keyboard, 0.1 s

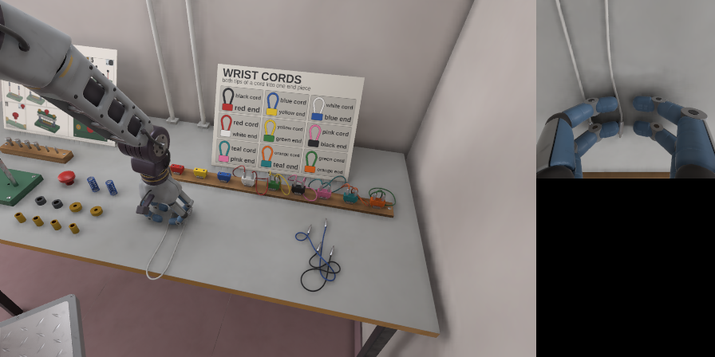R -238 624 526, 1 100 5, -98 0 18, 18, tips 19 -17 130, 18 17 130, -18 17 131, -18 -17 130. Camera 622, 2 67 74, 100 -3 0

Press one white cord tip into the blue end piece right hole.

> a1 r1
